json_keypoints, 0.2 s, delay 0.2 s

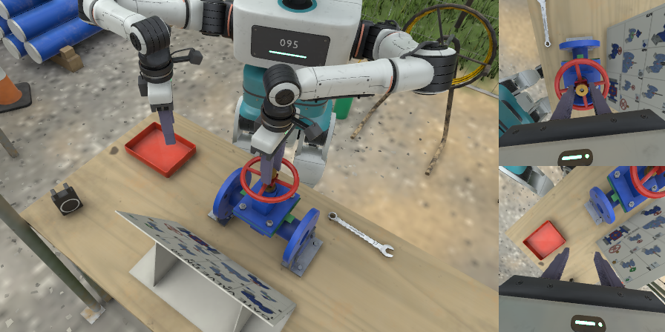R 415 -243 311, 0 0 -100, 91 41 0, 62. L 459 27 281, 0 0 -100, 95 -30 0, 37. Base. Camera 991 87 962, -61 -13 -78, -24 97 3
{"right": {"points": [414.6, -243.0, 431.0, 377.1, -259.9, 311.0, 452.4, -226.5, 311.0]}, "left": {"points": [458.3, 27.3, 401.3, 486.0, 18.8, 281.4, 431.2, 36.0, 281.2]}, "base": [0.0, 0.0, 0.000]}

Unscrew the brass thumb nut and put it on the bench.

{"right": {"points": [414.8, -243.0, 430.8, 377.2, -259.9, 310.8, 452.5, -226.5, 310.7]}, "left": {"points": [458.6, 27.9, 401.7, 469.0, 0.6, 281.8, 448.7, 54.4, 281.6]}, "base": [-0.2, 0.0, 0.000]}
